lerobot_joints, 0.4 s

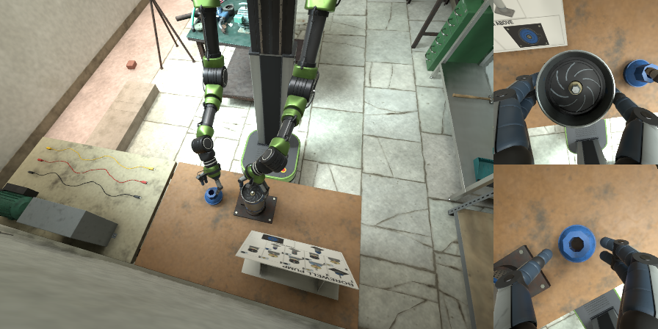R joints -4 15 68 33 -47 97, 658 -161 937, 36 -17 -92, -44 -90 0, 71, tips 0 -44 145, 12 44 146, -12 44 147. L joints -8 24 67 42 -77 74, 672 62 1011, 36 -7 -93, -20 -98 -1, 90, tips 0 54 145, 12 -53 146, -12 -53 147. Torso joints 836. Base. Camera 1019 225 1961, -44 -21 -87, -24 96 -10
{"right_j1.pos": -4.4, "right_j2.pos": 14.6, "right_j3.pos": 67.9, "right_j4.pos": 32.9, "right_j5.pos": -47.2, "right_j6.pos": 97.1, "right_grip.pos": 57, "right_thumb_x.pos": 0.0, "right_thumb_y.pos": -44.4, "right_thumb_z.pos": 145.1, "right_index_x.pos": 11.5, "right_index_y.pos": 44.0, "right_index_z.pos": 146.3, "right_middle_x.pos": -11.5, "right_middle_y.pos": 44.3, "right_middle_z.pos": 146.6, "left_j1.pos": -8.0, "left_j2.pos": 23.9, "left_j3.pos": 67.5, "left_j4.pos": 42.1, "left_j5.pos": -77.3, "left_j6.pos": 74.0, "left_grip.pos": 71, "left_thumb_x.pos": 0.0, "left_thumb_y.pos": 53.9, "left_thumb_z.pos": 145.1, "left_index_x.pos": 11.5, "left_index_y.pos": -53.1, "left_index_z.pos": 146.5, "left_middle_x.pos": -11.5, "left_middle_y.pos": -53.2, "left_middle_z.pos": 146.8, "t1.pos": 835.6, "forward.pos": 0.0, "left.pos": 0.0, "turn_left.pos": 0.0}

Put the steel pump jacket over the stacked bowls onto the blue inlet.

{"right_j1.pos": -4.4, "right_j2.pos": 14.9, "right_j3.pos": 67.5, "right_j4.pos": 32.8, "right_j5.pos": -47.1, "right_j6.pos": 97.1, "right_grip.pos": 57, "right_thumb_x.pos": 0.0, "right_thumb_y.pos": -45.0, "right_thumb_z.pos": 145.0, "right_index_x.pos": 11.5, "right_index_y.pos": 43.9, "right_index_z.pos": 146.3, "right_middle_x.pos": -11.5, "right_middle_y.pos": 44.3, "right_middle_z.pos": 146.5, "left_j1.pos": -4.8, "left_j2.pos": 41.3, "left_j3.pos": 37.6, "left_j4.pos": 39.0, "left_j5.pos": -99.7, "left_j6.pos": 32.3, "left_grip.pos": 60, "left_thumb_x.pos": 0.0, "left_thumb_y.pos": 20.3, "left_thumb_z.pos": 141.7, "left_index_x.pos": 11.5, "left_index_y.pos": -25.6, "left_index_z.pos": 144.5, "left_middle_x.pos": -11.5, "left_middle_y.pos": -27.2, "left_middle_z.pos": 145.3, "t1.pos": 835.4, "forward.pos": -0.2, "left.pos": 0.0, "turn_left.pos": 0.0}
